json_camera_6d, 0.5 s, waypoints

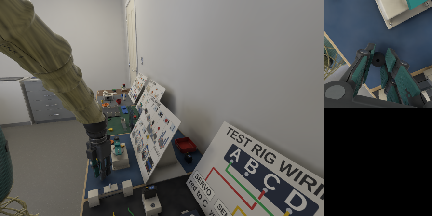R -250 268 676, -1 95 33, 90 15 -40, 22. Camera 520, 1 -94 -34
{"arm": {"position": [-0.250, 0.268, 0.676], "rotation": [0.432, -0.288, 0.855, 0.902, 0.152, -0.404], "gripper": 0.022}}

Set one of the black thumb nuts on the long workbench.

{"arm": {"position": [-0.250, 0.281, 0.680], "rotation": [0.430, -0.291, 0.855, 0.903, 0.152, -0.403], "gripper": 0.037}}
